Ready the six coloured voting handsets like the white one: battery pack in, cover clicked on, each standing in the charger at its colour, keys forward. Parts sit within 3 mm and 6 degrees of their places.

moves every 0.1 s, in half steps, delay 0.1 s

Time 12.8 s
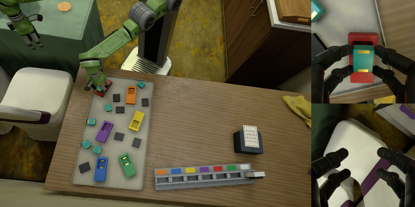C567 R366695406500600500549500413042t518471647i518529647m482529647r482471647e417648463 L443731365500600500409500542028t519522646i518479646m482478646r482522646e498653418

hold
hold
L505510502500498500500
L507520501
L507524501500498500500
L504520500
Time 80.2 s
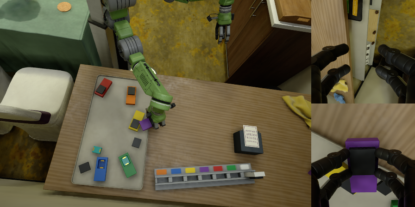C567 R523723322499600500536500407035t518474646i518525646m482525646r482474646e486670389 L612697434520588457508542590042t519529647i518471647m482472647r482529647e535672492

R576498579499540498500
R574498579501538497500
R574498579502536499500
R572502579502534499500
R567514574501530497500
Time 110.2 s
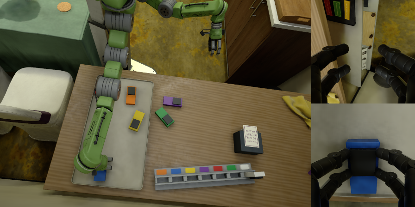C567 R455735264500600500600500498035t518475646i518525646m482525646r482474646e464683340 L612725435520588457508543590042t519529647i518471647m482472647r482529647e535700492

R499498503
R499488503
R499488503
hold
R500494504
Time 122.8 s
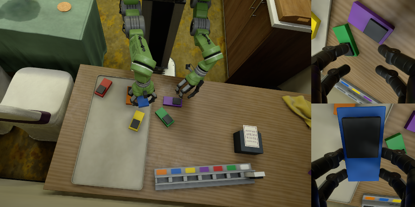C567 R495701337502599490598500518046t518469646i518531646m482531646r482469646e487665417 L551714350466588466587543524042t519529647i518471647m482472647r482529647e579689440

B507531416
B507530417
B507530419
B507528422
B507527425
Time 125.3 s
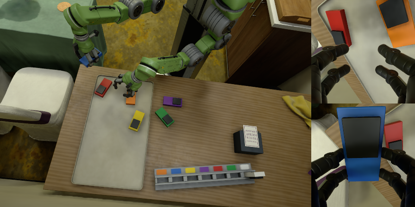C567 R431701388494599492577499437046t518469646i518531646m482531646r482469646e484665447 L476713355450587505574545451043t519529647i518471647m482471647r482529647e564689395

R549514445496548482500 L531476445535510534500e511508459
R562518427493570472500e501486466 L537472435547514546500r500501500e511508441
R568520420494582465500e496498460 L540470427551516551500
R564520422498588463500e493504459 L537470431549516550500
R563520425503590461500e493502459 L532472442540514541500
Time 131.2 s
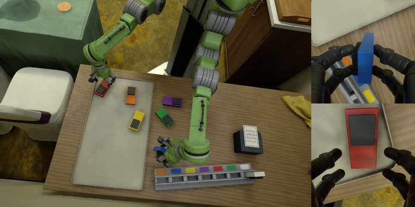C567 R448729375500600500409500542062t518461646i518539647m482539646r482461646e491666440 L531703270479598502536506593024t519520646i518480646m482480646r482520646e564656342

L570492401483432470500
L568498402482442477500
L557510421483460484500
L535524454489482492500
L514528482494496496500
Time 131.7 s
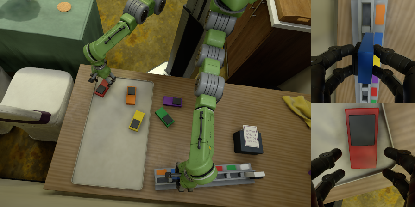C567 R448729375500600500409500542062t518461646i518539647m482539646r482461646e491666440 L547705247500599488495512599024t519520646i518480646m482480646r482520646e564649331

L503514496
hold
hold
hold
hold
R500518500 L504506505503500501500
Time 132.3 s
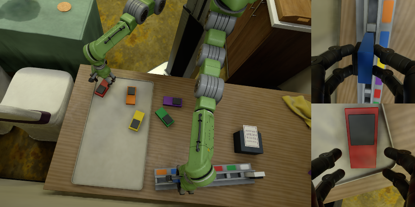C567 R448729375500600500409500542062t518461646i518539647m482539646r482461646e491666440 L547707246501599486495514599024t519520646i518480646m482480646r482520646e564650331

R499536498501500502500t500502500i500497500m500497501r500502500 L506514504507498501500
R500542500t500506499i500492499m500492499r500508499 L504522505
R501536502t500502500i500498500m500498500r500502500e496510497 L503526505e498516496
R502524504t500505500i500495500m500495500r500505500 L501530506
R502510504t500504501i500495501m500496501r500504501 L501524506
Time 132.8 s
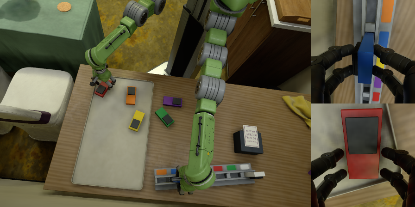C567 R448738374500600501409500542054t518465646i518535646m482535646r482466646e490669439 L548714246500599490494510599024t519520646i518480646m482480646r482520646e565651329

Ri500495500 L501516506
Rt500503499i500495499m500495499r500505499 L501510506
Rt500512497i500482495m500482495r500518495
Rt500520494i500470490m500470490r500529490
Rt500523493i500467488m500467488r500533488
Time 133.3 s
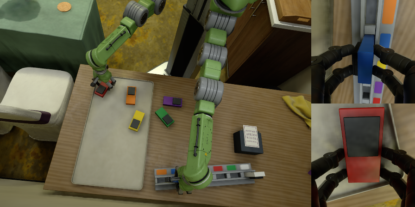C567 R448739374500600500409500542047t518469646i518531646m482531646r482469646e490669439 L548717246500599489494511599024t519520646i518480646m482480646r482520646e565653329

Rm500468489
R501494502 Lt499484493i500523490m500523490r500477490
R502478504e499502498 Lt500494498i500508498m500508498r500492498
R503456501497494499500 Lt500501500i500499500m500499500r500501500
R514432493495470494500 Lt500501500m500499500r500501500
R527416482490442489500 Lt500501500i500498500m500499500r500501500
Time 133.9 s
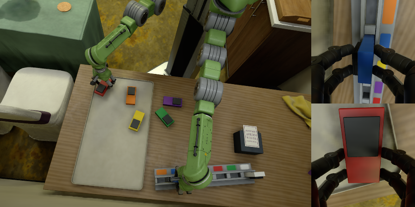C567 R449731374502600499406502533046t518469646i518531646m482531646r482469646e491667440 L548717246500599489494511599028t519522646i518478646m482478646r482522646e565653329

R544430472485420487500 Lt500502500i500498500m500498500r500502500
R556452464480410487500 Lt500506500i500495500m500494500r500505500
R561466461476406487500 L501496506t500508500i500493500m500492500r500508500
R560470459474406488500 L501490506t500506500r500506500
R562470459471410492500 L501472506
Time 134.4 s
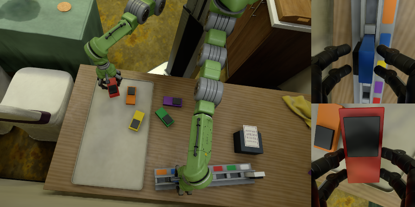C567 R464718363518598488412510454046t518469646i518531646m482531646r482469646e492664438 L548717246500599489494511599042t519529646i518472646m482471646r482529646e565653329

R562468459469418495500e501498488 L499456512501500502500m500499500e500486500
R555474467474436497500 L486446536507494510500e501506511
R541478475481458498500 L472452567514486520500
R523488489490480498500 L458468592520478528500
R508494498 L450486607527474533500e510524544
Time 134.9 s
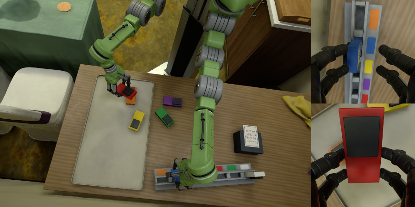C567 R476712355528594481445499416046t518469646i518531646m482531646r482469646e494664435 L542706257488599496484502599044t519530646i518470646m482470646r482530646e566655335

L446498613535472536500e514532542
Re493546486 L447500610541472538500e517530540
Re493550486 L447500610545470538500e517528539
Re493550486 L447502610551470540500e518532542
Re493550486 L446500609554472538500e516536541
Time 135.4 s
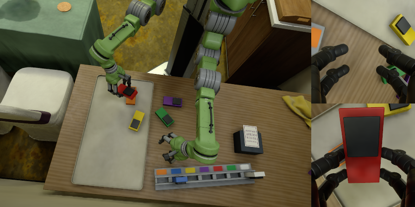C567 R476712355528594481445499416046t518469646i518531646m482531646r482469646e494663435 L527706287454586521465461585044t519530646i518470646m482470646r482530646e570665349

Re493550486 L445500611558474536500e513538545
Re493550486 L445500611559476534500e509542551
Re493550486 L445502611558480532500e507548555
Re493550486 L445502611556484528500e504548558
Re493550486 L443502612555488526500e501544562
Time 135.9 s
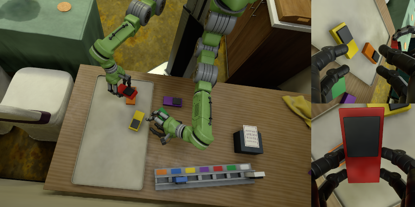C567 R476712355528594481445499416046t518469646i518531646m482531646r482469646e494663435 L512705316427553543468418547044t519530646i518470646m482470646r482530646e573677365

L444502609551492522500e498538565
L448500603545494518500e498538563
L458498583534496515500
L471500559522498509500
L484498532512500505500
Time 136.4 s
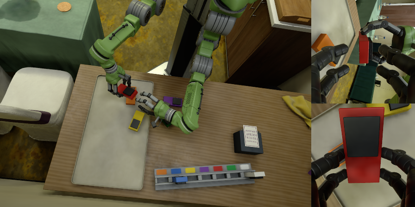C567 R476712355528594481445499416046t518469646i518531646m482531646r482469646e494663435 L499705339418526552478403514044t519530646i518470646m482470646r482530646e573685380

hold
hold
hold
L481508516
L461516530t500497500i500502500m500502500r500498500
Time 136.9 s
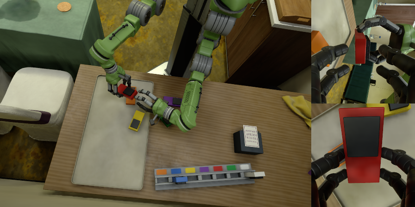C567 R476712354528594481445499416046t518469646i518531646m482531646r482469646e494663435 L497705341418524553479403513044t519530646i518470646m482470646r482530646e573686381

L455516535501500502500i500504500m500504500r500497500
L459512531t500491498i500513497m500513497r500487497
L475506521t500497500i500503500m500503500r500497500
L489502510t500496501i500503501m500504501r500497501
Lt500498501i500501502m500498502r500503502
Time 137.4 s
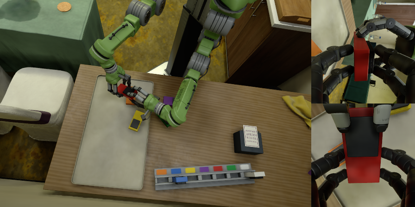C567 R476712355528594481445499416046t518469646i518531646m482531646r482469646e494663435 L489709347418523553480403513031t519524647i518476646m482477646r482524646e571688384

Lt500496501i500503501m500498501r500502501
Lt500499500i500505500
L500498504t500493498i500509497m500510497r500490497
Lt500485494i500520492m500523492r500477492
Lt500477489i500530485m500533485r500467485
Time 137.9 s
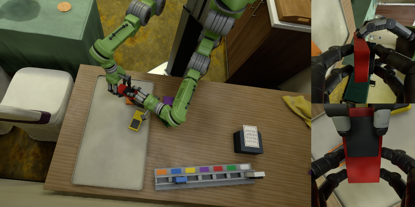C567 R476712355528594481445499416046t518469646i518531646m482531646r482469646e494663435 L488708347418523553480403512025t519521647i518480646m482480646r482521646e571689385

Rt500517495i500475493m500476493r500525493 Lt500477490i500530485r500471487
R501498502t500506499i500491499m500491499r500509499 L503498501
R503496501t500499500i500501500m500501500r500499500 L504496500
Rt500499500i500501500m500501500r500499500
Rt500498500i500502500m500501500r500498500e496506497
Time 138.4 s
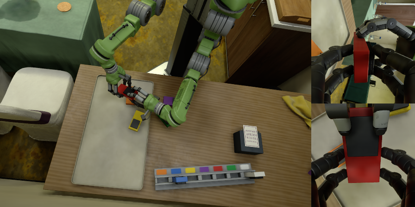C567 R477712354528594481445499416050t518467646i518533647m482533646r482467646e494663435 L489708346418524553480403513024t519520646i518481646m482480645r482520645e571688384

R500500504t500498500i500502500m500502500r500498500
R498496505t500495500i500505500m500505500r500495500
R495480507t500495500i500505500m500506500r500494500 L499496503500500500500
R496466511500498500500m500504500r500496500 L503498501
R520464510502494504500 L520502490494502501500
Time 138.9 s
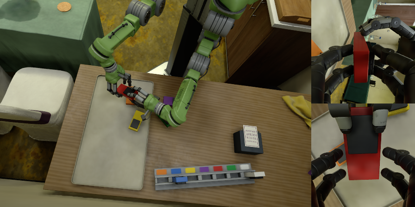C567 R476708355528594481446499416060t518462646i518538647m482538646r482462646e494662435 L489708346418524553480403512024t519520646i518481646m482480645r482520645e571689384

R551476509502490508500r500499500 L540502476486504503500
R583500502502484513500 L567498454464508509500
R604522498505480515500 L587494436441516516500
R614534496506478517500 L595490425420526519500
R613536494506476517500 L594488423411534519500
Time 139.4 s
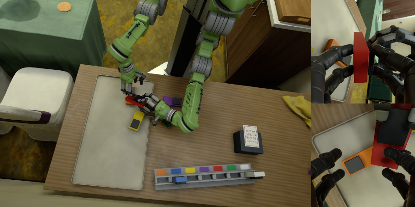C567 R497710355519597487459496409061t518461646i518538647m482538646r482461646e507664436 L507709332421537550493415552024t519520646i518481646m482480645r482520645e574686377

R611538495506476517500 L590488425409540518500
R610536498505476515500 L586488429408544516500e515462453
R610534498507476514500 L581486434410550515500
R612534497507476514500 L578486437410556513500
R607540497506478513500 L577490438414562511500
